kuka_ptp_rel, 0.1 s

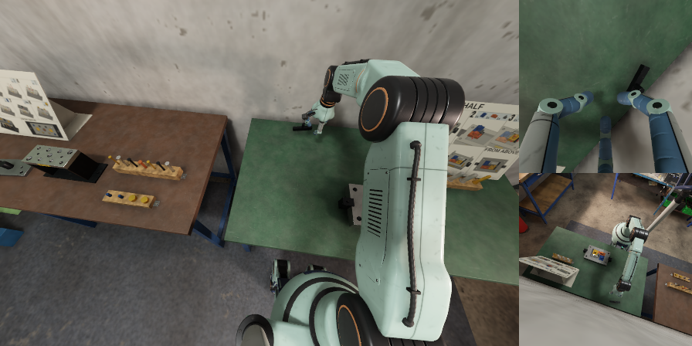R joints -4 46 66 0 53 0, 646 51 921, 13 2 -99, 99 7 13, 41, tips 0 -29 147, 24 14 146, -25 14 146. Torso joints 274. Base. Camera 38 220 1506, 49 7 -87, 15 -99 0

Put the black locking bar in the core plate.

PTP_REL {A1 -0.79, A2 4.36, A3 -8.07, A4 -0.29, A5 3.39, A6 2.35}
GRIP(40.4)
